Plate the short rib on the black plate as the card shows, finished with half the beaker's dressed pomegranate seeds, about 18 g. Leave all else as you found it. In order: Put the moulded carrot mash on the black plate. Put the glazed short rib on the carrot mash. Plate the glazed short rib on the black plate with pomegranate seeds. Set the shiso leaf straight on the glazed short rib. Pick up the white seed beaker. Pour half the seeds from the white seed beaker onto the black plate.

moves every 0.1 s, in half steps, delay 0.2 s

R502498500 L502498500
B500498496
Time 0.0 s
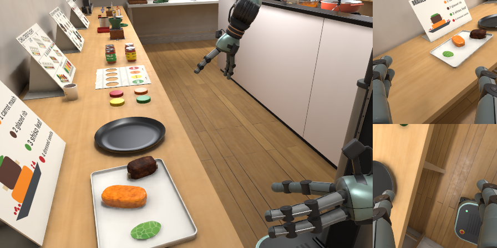C528 R522590514458590510578530554126t500425646i512574647m488574647e581507573 L534589341407529521530532590126t500575645i512426647m488426647e659549359

B501492486
B502484472
B503476460
B504470448
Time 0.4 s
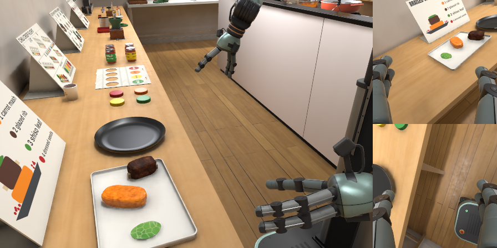C528 R523590519458590512580530552126t500425646i512574647m488574647e583507575 L530589345407529524533532589126t500575645i512426647m488426647e656549359

B505464439
B504460432
B504458428
B504458427
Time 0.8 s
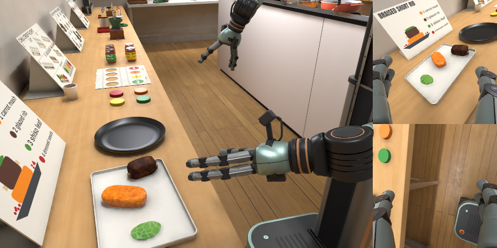C528 R529590548461590519587530538126t500425646i512574647m488574647e596507592 L507589376413529539547532582126t500575645i512426647m488426647e636549367

B504459428
B504462434
B504466440
B503472450
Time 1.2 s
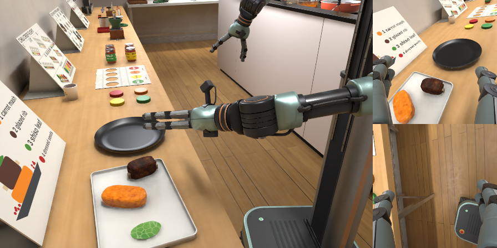C528 R545591585466590526594530518126t500425646i512574647m488574647e620507612 L486589421423529557564532570126t500575645i512426647m488426647e610549384

B502479463
B502486475
B501493487
hold
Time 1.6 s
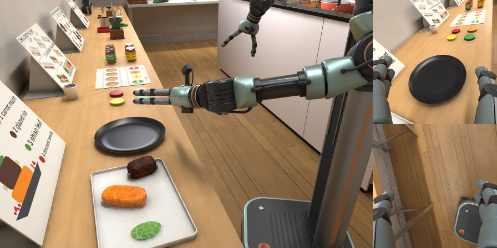C528 R560591606470590531595530504126t500425646i512574647m488574647e639507623 L478589452432529567573532560126t500575645i512426647m488426647e594549399

hold
hold
hold
hold
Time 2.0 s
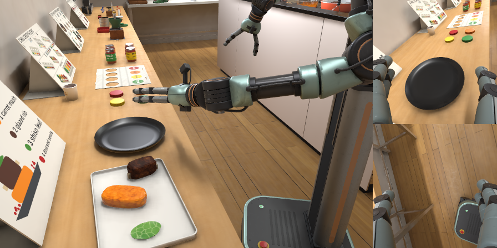C528 R561590606470590532595530503126t500425646i512574647m488574647e643507624 L477589454433529568574532559126t500575645i512426647m488426647e592549402

hold
R502506500e500508500 L502506500e500508500
R501520498e500522500 L501522498e500522500
R500536498e507544494 L501538498e500536500
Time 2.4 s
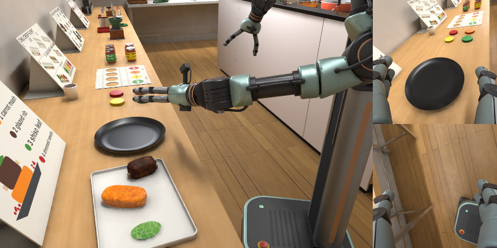C528 R561591607470590531595530503126t500425646i512574647m488574647e642507624 L477589454433529568574532559126t500575645i512426647m488426647e592549402

R500546498e514562482 L501546498e499544502
R501548498e516564480 L500548500e499544504
R502544500e508552490 L502544500e499542502
R502532500e491526513 L502532500e501538496
